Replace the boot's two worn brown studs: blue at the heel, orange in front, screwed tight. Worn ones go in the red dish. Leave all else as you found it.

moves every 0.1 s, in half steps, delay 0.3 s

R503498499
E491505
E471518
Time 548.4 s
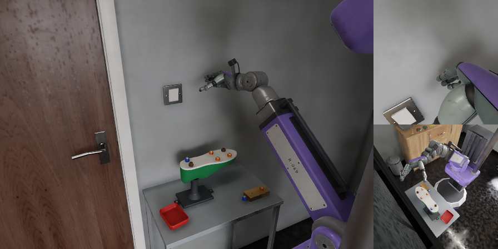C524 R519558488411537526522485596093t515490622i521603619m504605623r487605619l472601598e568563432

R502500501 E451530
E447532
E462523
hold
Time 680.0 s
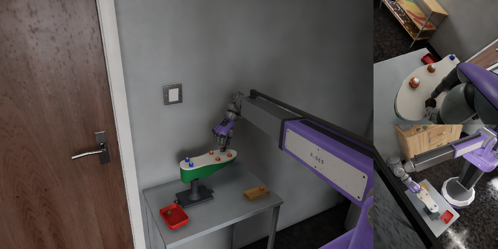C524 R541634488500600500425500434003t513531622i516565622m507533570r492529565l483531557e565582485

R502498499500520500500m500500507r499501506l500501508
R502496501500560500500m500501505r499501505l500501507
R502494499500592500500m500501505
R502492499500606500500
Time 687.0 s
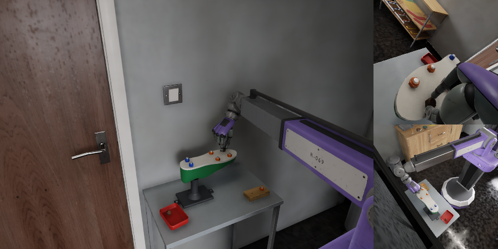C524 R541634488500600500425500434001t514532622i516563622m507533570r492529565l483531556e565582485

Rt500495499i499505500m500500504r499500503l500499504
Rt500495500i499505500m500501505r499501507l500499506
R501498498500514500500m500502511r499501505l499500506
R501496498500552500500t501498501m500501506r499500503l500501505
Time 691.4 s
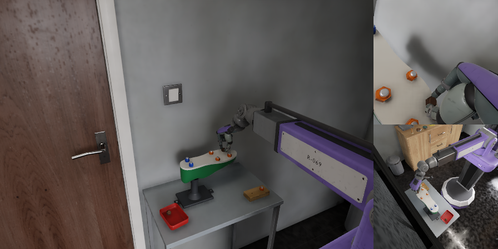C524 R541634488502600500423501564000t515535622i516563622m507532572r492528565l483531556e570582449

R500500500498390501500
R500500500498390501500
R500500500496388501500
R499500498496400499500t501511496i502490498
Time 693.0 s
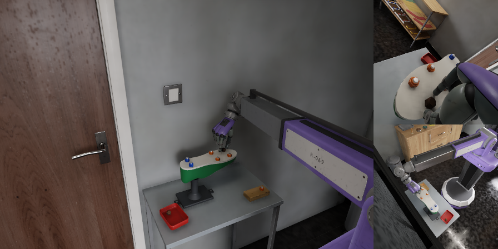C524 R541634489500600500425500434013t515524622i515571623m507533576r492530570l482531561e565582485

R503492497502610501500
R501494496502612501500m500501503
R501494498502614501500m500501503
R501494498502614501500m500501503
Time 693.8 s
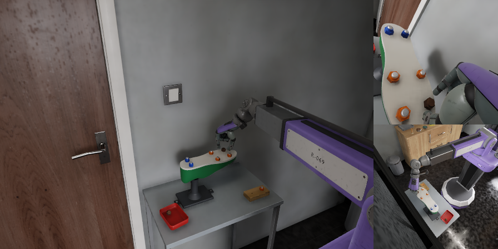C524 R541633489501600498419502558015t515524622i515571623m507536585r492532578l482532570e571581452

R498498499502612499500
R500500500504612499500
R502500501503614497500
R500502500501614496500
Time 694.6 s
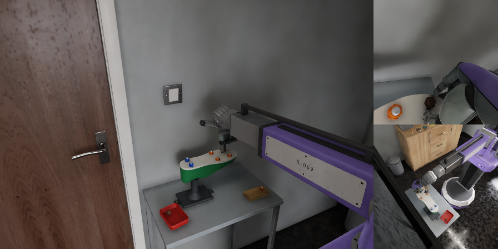C524 R541634488499600499556501583015t515524622i515571623m506536586r492532578l482532570e541581441

Rt500505500i500498500
Rt500504500i500498500
Rt500504500i500498500
Rt500504500i500498500
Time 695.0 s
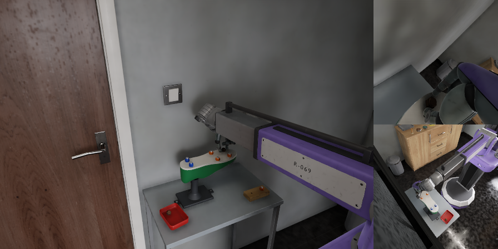C524 R541634488499600500582500558008t515529622i515569623m506536586r492532578l482532570e533582447

Rt500504500i500498500
Rt500499500i500497500
Ri500497500
R502498501500498500500i501496499
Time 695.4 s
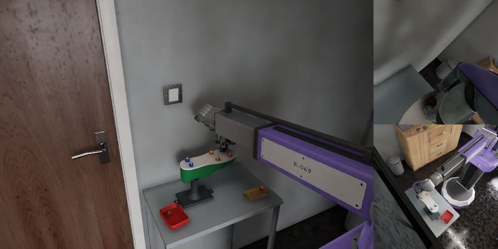C524 R541634488500600500582500558004t515533622i515567623m506536586r492532578l482532570e533582447

R502498501500484500500i501495499
R502498501500466500500i500499500
R502498499500436500500t501506498i500499500
R502498499500410500500t501513496i501493499m501499496r500499496l501500497
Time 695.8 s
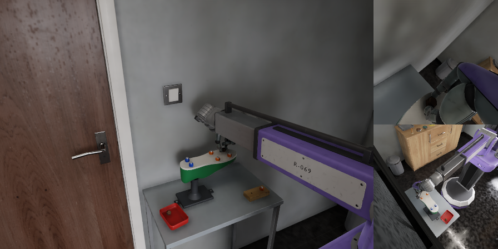C524 R541634489500600500579500561003t515531622i516563622m506536586r492532578l482532570e533582447

R503498497499394502500t501517494i502486497m501498496l502499496
R502496499501390502500m501498496r500499496
R504496499501388502500t501517494i503483495m500498496r500499496l502499496
R504496499501388502500i502484496m500498496r500499496l501499496
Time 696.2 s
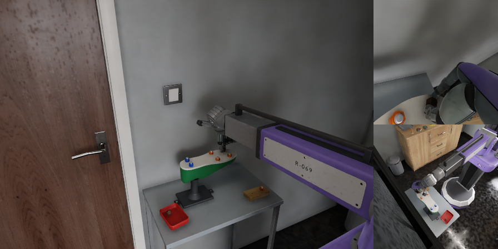C524 R541635488501600498535501594000t516534622i516563622m507535583r492531576l482532568e545582439

R504496499501390502500m500499496r500499496l501499496
R504496501501390502500m500499496r500499496l501499496
R504496501499390504500m500499496r500499496l501500497
R504496501499388504500m500499496r500499496
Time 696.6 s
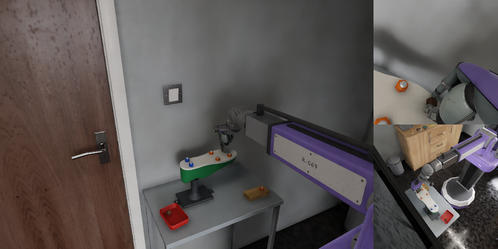C524 R541634488502600499460501591000t516534622i516562622m507533579r492530572l483530563e563582441

R502498501499386504500m500499496r500499496l500501498
R502498501499386502500
R502496501499388502500m500500497r500500496l500501499
R502496501498386501500
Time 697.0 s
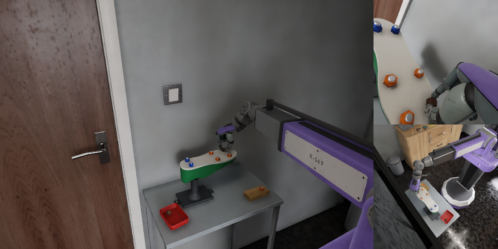C524 R541634488501600500407501538000t516534622i516562622m507532574r492528568l484530559e573582457

R502498501498388501500
R502498501498392501500t500514495i502488497m500501499l501500500
R502496501498426499500t500505498i501495499m500500499r500500499l501500500
R502494501496466499500t500499500i500501500m500500501r500500501l500500501
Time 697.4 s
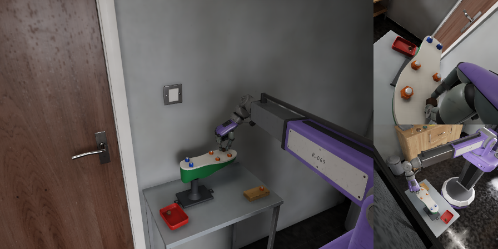C524 R541634488500600501407501462000t516534622i516562622m507532571r492528565l483531557e570582477

Rl500500501
R502494501498498499500t500499500
Ri499500500
Rt500497500i500502500r500500499
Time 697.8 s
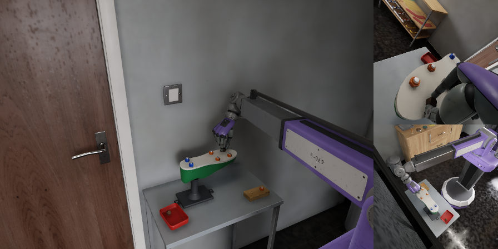C524 R541634489500600500425500434001t516532622i516564622m507532571r492528566l483531557e565582485

R501498498t499494500i499506501m500501503r500500503l500500502
Rt499492500i499508500m500500506r499501506l499501505
Ri499505500m500502510l500500505
R502498499500502500500i500502500m500502507r499502508l500501509
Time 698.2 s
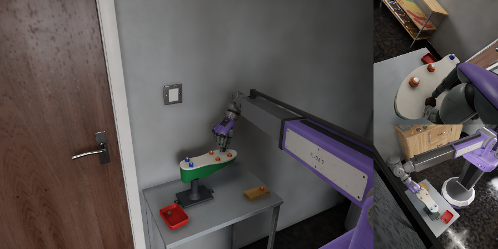C524 R541634489500600500425500434005t516530622i515566623m507532573r493528567l483531558e565582485

R502496499500536500500t500499500l500501508
R502496499500580500500m499501503r500501503l500500505
R503494497502610501500m499501503r500501502l500501502
R503494497502618501500m500501503l500501502
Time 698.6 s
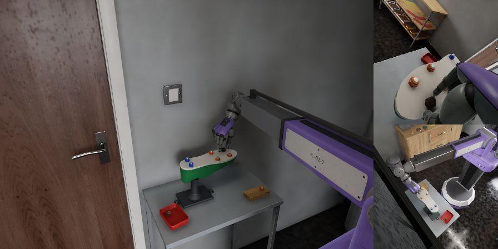C524 R541634489500600500420500440014t515524622i515571623m507534582r491530576l483532567e566582484

R501492496502620501500m500501503
R501494498502618501500
R501494498502620501500m500501502l500500501
R501496498504618501500
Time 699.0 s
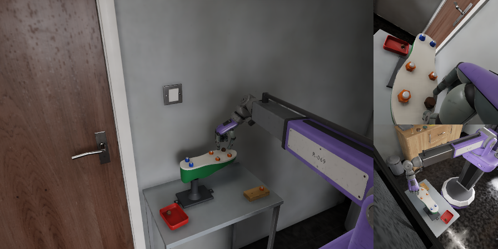C524 R541633489501600499401501513015t515524622i515572623m506535585r491531578l482532569e573581465

R501496496504618501500l500500501
R501498496504618499500
R501498498502616499500
R498498499502616499500
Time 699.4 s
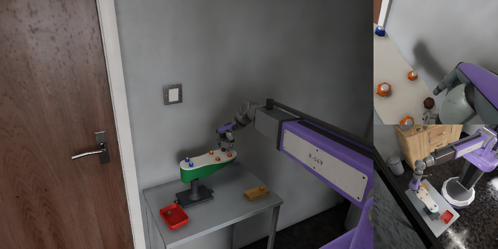C524 R541633489500600498442502582015t515524622i515572623m506536587r491531579l482532570e567581445

R500500500502618499500
R499500502503618497500
R501500502503620497500
R502500501501618496500t500502500i500498500
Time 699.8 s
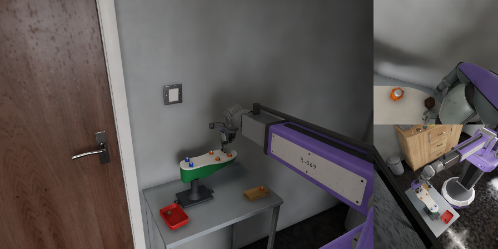C524 R541633488499600498519502598015t515524622i515571623m507536587r491531579l482532570e550581438

R502502499501596496500t500505500i500495500
R500502500499566498500t500505500i501494500
R502502501499534498500t500505500i501494500
Rt500505500i501495499
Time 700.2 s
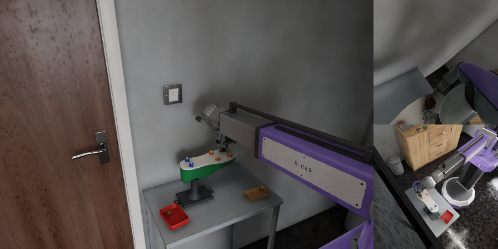C524 R541634489499600500582501557012t515526622i515569623m506536587r491531579l482532570e533582447

Ri500495499
Rt500505500i500498500
Rt500502499i499505500
Rt500508497i500498499m500499498r500499497l500500499
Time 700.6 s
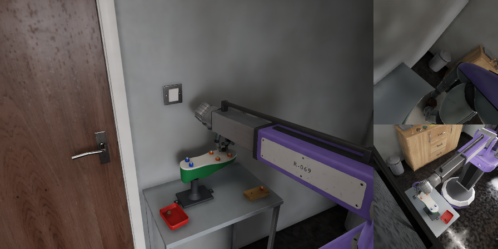C524 R541634489500600500590500544004t515531622i516563622m506536587r491531579l482532570e530582451

R502498499t501514495i501490498m500498496r500499496l501499496
Rt501516494i502487497m500498496r500499496l502499496
R502496499500494500500m500498496r500499496l502499496
R502498499500478500500t502518494i502486496m500498496r500499496l501500496
R502498499500454500500m500498496r500499496l501499496
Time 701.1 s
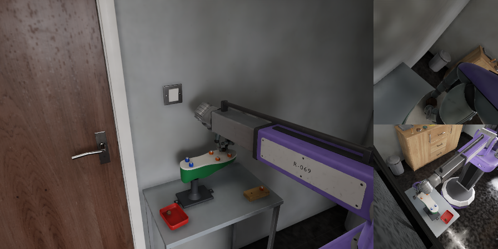C524 R541634489500600500590500544000t515534622i516562622m507535584r491531576l482532567e530582451

R504498499499422502500m500499496r500499496l501499496
R504498499499396502500m500499496r500499496l501500496
R504498499501384502500m500499496r500499496
R502498499501382502500m500499496r500499496l500500498
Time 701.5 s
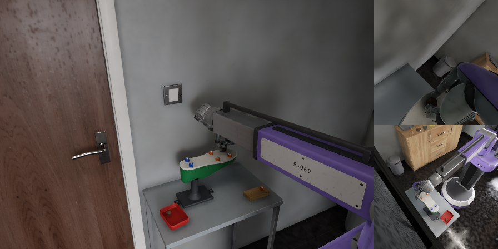C524 R541634489501600499578500563000t515534622i516562622m507533580r492529572l484531562e535582445

R502498499501384502500m500499496r500500496l500500498
R504498499501384502500
R504498501501384502500i503485496m500500497r500500497
R504498501501382502500
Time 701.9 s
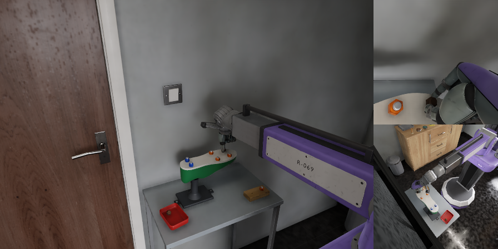C524 R541634488501600498510502599000t516535622i516563622m507532575r492528568l484530558e554582438

R502498501501382504500t500516494i502484496m500501498r500500497
R501498502499382504500
R499498502499382504500
R500498500499382502500
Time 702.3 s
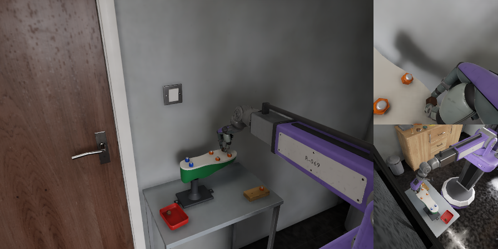C524 R541634488502600500436502576000t516535622i517563622m507532572r492528566l484531557e569582447

R502498501498382501500
R502498501498382501500
R500498500496382501500
R500498500496400501500t500510496i501491498
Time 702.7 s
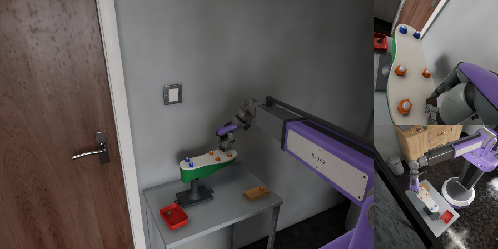C524 R541634488501600501400501506000t516535622i516562622m507532571r492528565l483531556e573582468

R500496500498440501500t500502500i500499500r500500499l500500501
R501494498498476499500t500499500i500501500r500500501l500500501
R501496498498494499500r499500500l501500500
Ri500501500r500500499l501500500
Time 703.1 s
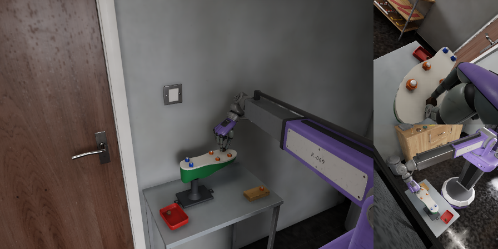C524 R541634489500600501422501438000t516534622i516562622m507532571r492528565l483531556e566582484

Rt500500499r500500499
Rt499496499i499504500
Rt499491499i499507500m500501507r500501504l499500504
Rm500501506r500501506l499500505
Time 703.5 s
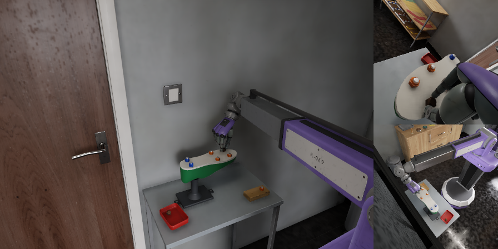C524 R541634489500600500425500434001t516532623i516564622m507532571r492528565l484531556e565582485

R502496499500502500500m500500508l499501510
R502496499500532500500t500499500m500502508r499502508l500501507
R502496499500572500500l500502505
R503494497502602501500m499503505l500501504
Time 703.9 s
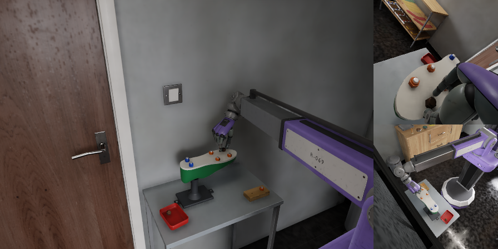C524 R541634489500600500425500434013t515524622i515570622m507533576r492529570l483531560e565582485

R503492497502612501500m499501503r500501502l500501505
R501494498502614501500m500501503l500500502
R501496498502614501500m500501502l500500502
R501496498502612501500
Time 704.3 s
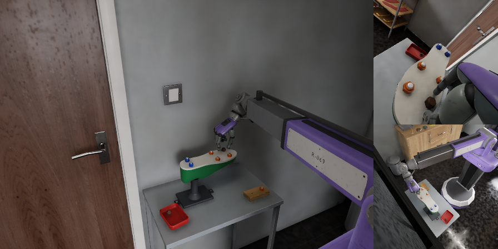C524 R541633489501600500402501479014t515524622i515571622m506535584r491531577l482532568e573581471

R501496498502612501500
R502496499504614501500
R501496496504612499500
R501498498502614499500
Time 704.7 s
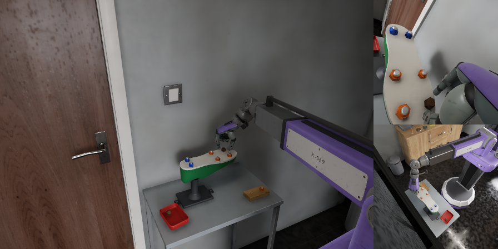C524 R541633489501600498416502554015t515524622i515571622m506536586r492531578l482532570e571581451

R498500499502612499500
R500500500502614499500
R500500500503612497500
R500500500503614497500
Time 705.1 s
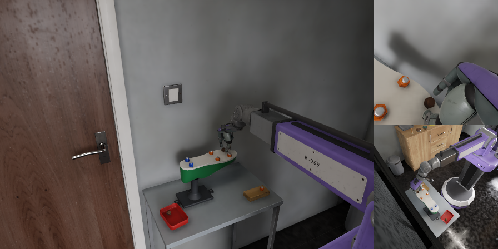C524 R541633488500600498478502598015t515524622i515571622m506536587r492531578l482532570e557581439

R500502500503612497500i500503500
R502502501501594498500t500503500i500499500
R502502501501566498500t500504500
R502500499499536498500
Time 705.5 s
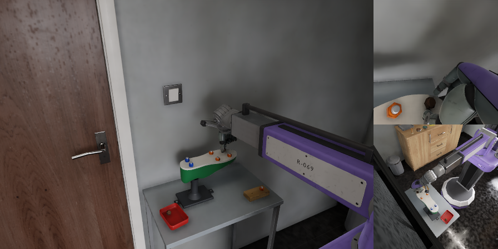C524 R541633488499600499553501585015t515524622i515571622m506536587r492531578l482532570e539581442

Rt500503500
Rt500503500
Rt500503500
Rt500503500
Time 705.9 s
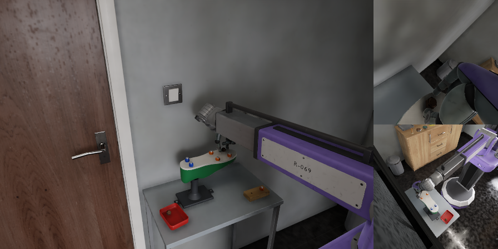C524 R541634489500600500582500557011t515528622i515571623m506536587r492531578l482532570e533582448

Rt500503500
Rt500503500i500504500
Rt500503500
Rt500502499i501500500
Rt501507497i501492499m500499497r500499497l501500498
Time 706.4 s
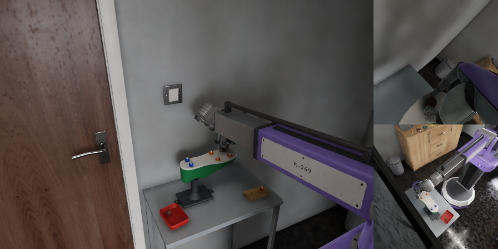C524 R541634489500600499582500557007t515532622i515571623m506536587r492531578l482532570e532582448

R502498501500498500500t501513495i501485498m500498496r500499496l501499496
Rt501514495i501486498m500498496r500499496l502499496
R504498501502500501500m500498496r500499496l501499496
R504498499502502501500t502514495i501492498m500498496r500499496l501500496
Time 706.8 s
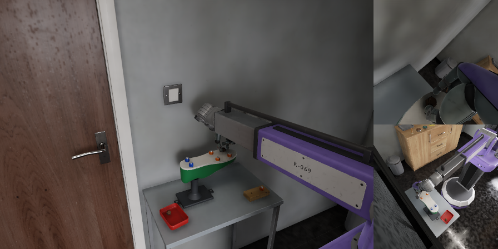C524 R541634488500600499582500557004t515533621i516568622m506536585r492531577l482532569e532582448

Rm500499496r500499496l501499496
Rt502515495m500499496r500499496l501500496
Rm500499496r500499496l501500497
Rm500499496r500499496l500500497
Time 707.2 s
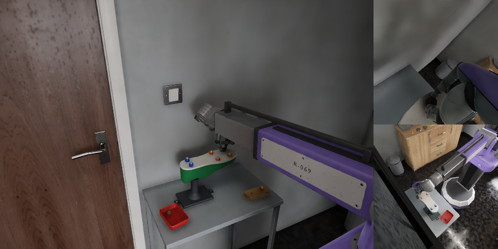C524 R541634488500600500582500557000t515535621i516563622m506533580r492530572l483531563e532582447

R504498501500492500500i501492498m500499496r500499496l500500498
R504500501500476500500m500499496r500500496
R504500501500448500500
R504500501500418500500m500500497r500500497l500501499
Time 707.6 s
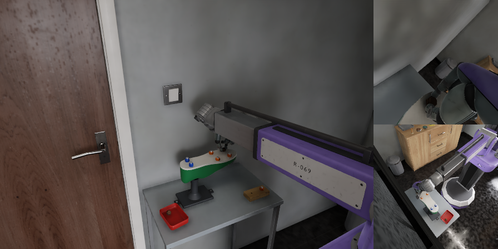C524 R541634488500600500582500557000t515535621i516563622m507532575r492529568l484530559e533582447

R504500501500398500500
R504498501499388502500
R504498501501388502500m500501499r500501498
R504498501501388502500i502491498
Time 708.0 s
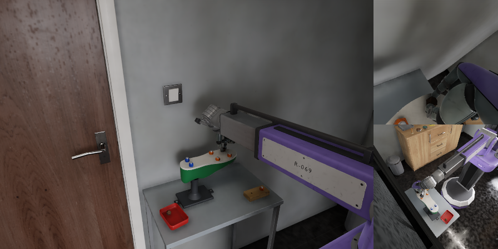C524 R541634488500600499552501585000t515535621i516563622m507532571r492528565l483531557e543582440

R504500501501388502500m500500499
R503500503501386502500t501513495
R503500503501386502500
R501498502501388504500
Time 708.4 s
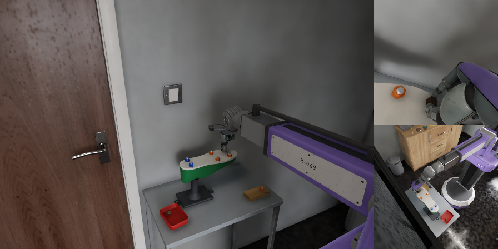C524 R541634488501600498478502598000t515536621i516564622m507533570r492529564l483531556e561582440

R499498502499388504500
R499500502499386504500
R499500502499388502500
R499500502499386502500
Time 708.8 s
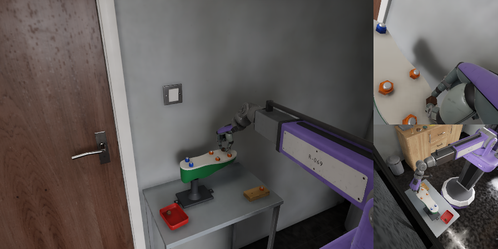C524 R541634488502600500416501554000t515536621i516564622m507532570r492529564l483531556e572582455

R498500499498386501500
R498500499498386501500
R498498499498410501500t500507498i500495499
R499496498498450499500t500501500i500501500r500500501
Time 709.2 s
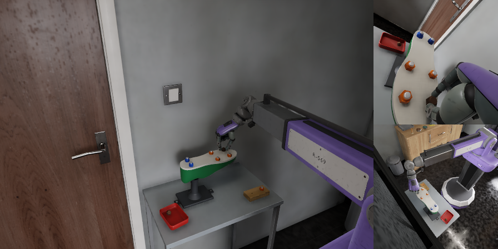C524 R542634489501600501402501479000t515536621i516564622m507532570r492529564l483531556e571582475

R499496498498482499500t500499500r500500501
Rr500500499
Rt499500499i500501500r500500499
Rt499500499i500502500
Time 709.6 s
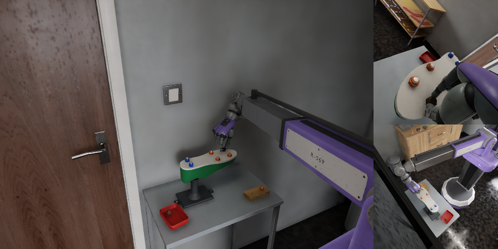C524 R541634489500600501424501434000t516534622i516565622m507532570r492529565l483531556e565582485

Rt499499499
R501496498500506500500i500501500
R502496499500544500500i500499500
R502494499500584500500i500498500
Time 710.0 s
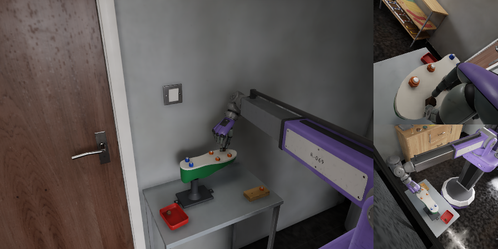C524 R541634489500600500425500434002t516532621i516567622m507532570r492529564l483531556e565582485

R503494497500608500500i500498500m500500501r500500501
R503494497502612501500t500495501i499501501m500500503r500500505l499501504
R501494496502614501500t500493501i499503501m500502511r500499506l499500506
R502494499502612501500r499501508l499501507
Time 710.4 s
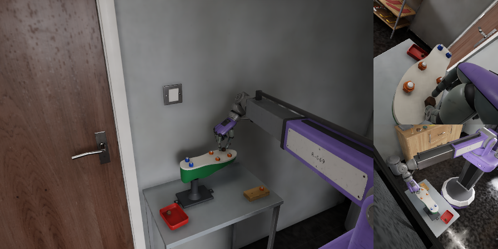C524 R541633489501600500403501475002t515532621i516565622m507532570r492529565l483531556e571581475

R501496498502612501500t500496501i500503500m500501505r499502507l500501506
R501498498504612501500i500502500m500501503r499502506l500501506
R501498496504614501500t500499500m500501503l500500505
R501496498504612499500i499502500m499502504r500501502l500500504
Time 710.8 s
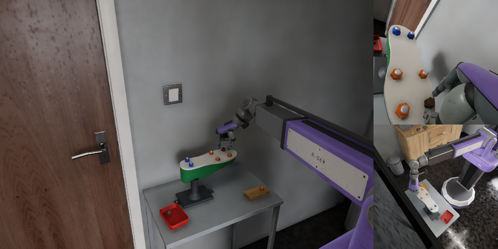C524 R541633489501600498413502550011t515525622i516568623m507534580r492530573l482532564e572581454

R501498498502614499500r500501501l500500502
R500498500502614499500m500501503l500500502
R500500500502614499500
R500500500503614497500m500501502
